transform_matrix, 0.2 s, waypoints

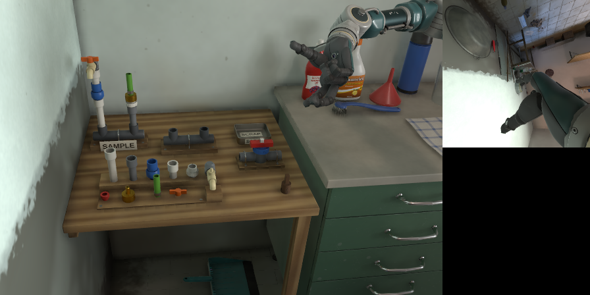R 483 115 468, 32 92 21, -57 37 -74, 96, tips 15 -12 123, 24 105 124, 6 106 125, -10 40 66, -21 39 60. Base. Camera 204 864 793, 44 -71 -54, -84 -54 3
matrix: 0.759 -0.569 0.318 0.483 -0.113 0.365 0.924 0.115 -0.641 -0.737 0.213 0.468; gripper: 0.096; thumb: 0.015 -0.012 0.123; index: 0.024 0.105 0.124; middle: 0.006 0.106 0.125; ring: -0.010 0.040 0.066; little: -0.021 0.039 0.060
base: 0.000 0.000 0.000

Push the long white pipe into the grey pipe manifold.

matrix: 0.294 -0.383 0.876 0.651 -0.116 0.895 0.431 0.051 -0.949 -0.228 0.218 0.490; middle: 0.005 0.106 0.125; ring: -0.010 0.040 0.067
